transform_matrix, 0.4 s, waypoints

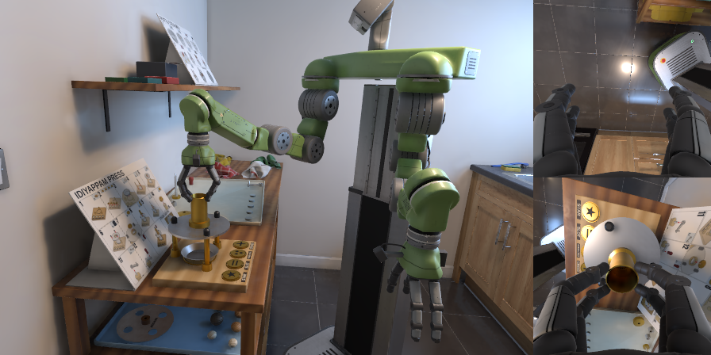R 585 -135 1073, 0 0 -100, 90 -44 0, 34, tips 19 -25 146, 18 25 147, -18 26 146, -18 -26 146. L 358 411 950, 0 0 -100, -61 -79 0, 126, tips 18 74 147, 18 -74 146, -18 -74 147, -18 74 147. Base. Camera 949 712 1378, -56 -79 -26, -82 57 4
right matrix: 0.438 0.899 0.004 0.585 0.899 -0.438 0.000 -0.135 0.002 0.004 -1.000 1.073; gripper: 0.034; thumb: 0.019 -0.025 0.146; index: 0.018 0.025 0.147; middle: -0.018 0.026 0.146; ring: -0.018 -0.026 0.146
left matrix: 0.793 -0.609 -0.002 0.358 -0.609 -0.793 0.003 0.411 -0.003 -0.002 -1.000 0.950; gripper: 0.126; thumb: 0.018 0.074 0.147; index: 0.018 -0.074 0.146; middle: -0.018 -0.074 0.147; ring: -0.018 0.074 0.147
base: 0.000 0.000 0.000

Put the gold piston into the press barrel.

right matrix: 0.432 0.902 0.004 0.573 0.902 -0.432 -0.002 -0.172 0.000 0.005 -1.000 1.101; gripper: 0.049; thumb: 0.019 -0.032 0.146; index: 0.018 0.033 0.147; middle: -0.018 0.032 0.146; ring: -0.018 -0.032 0.146
left matrix: 0.793 -0.609 -0.002 0.358 -0.609 -0.793 0.004 0.411 -0.004 -0.002 -1.000 0.949; thumb: 0.018 0.074 0.146; index: 0.018 -0.075 0.146
